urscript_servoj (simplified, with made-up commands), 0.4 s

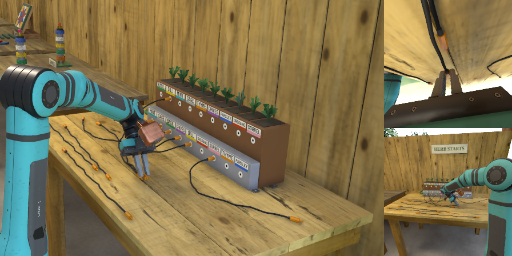R joints -43 3 112 -29 94 138, 496 258 866, 0 -66 -75, 100 1 0, 12. Base. Camera -48 -1141 1547, 43 84 -32, 90 -44 5
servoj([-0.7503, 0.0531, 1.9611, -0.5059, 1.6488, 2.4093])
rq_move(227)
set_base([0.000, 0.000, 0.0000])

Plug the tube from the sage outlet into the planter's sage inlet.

servoj([-0.8056, 0.0728, 1.8323, -0.6376, 1.5927, 2.1253])
rq_move(254)
